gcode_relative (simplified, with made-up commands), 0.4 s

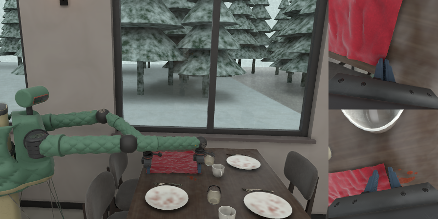R 1039 -608 31, 4 6 -100, -55 -84 -7, 28. L 737 -421 14, 11 17 -98, -53 -82 -21, 4. Camera -31 -1874 843, 51 83 -23, 85 -52 1

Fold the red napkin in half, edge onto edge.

T1 G91 G1 X4.0 Y-0.2 Z-17.7 A-0.1 B0.5 C0.1 S28.0
T2 G91 G1 X0.0 Y0.1 Z0.0 A0.0 B0.0 C0.0 S5.9
